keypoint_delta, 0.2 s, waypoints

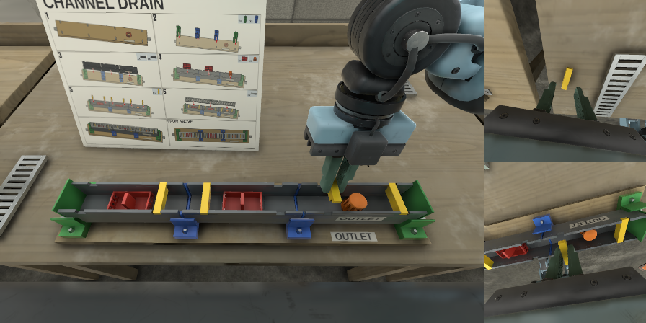R 143 300 161, 0 97 -25, 100 0 0, 11. L -584 365 233, -7 96 -26, 98 1 -22, 36. Base. Head 0 56. Camera 416, 0 83 56, 100 0 0

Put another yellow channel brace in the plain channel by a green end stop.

R496513495504499500495499500 L500526501502501501502501501 E499500
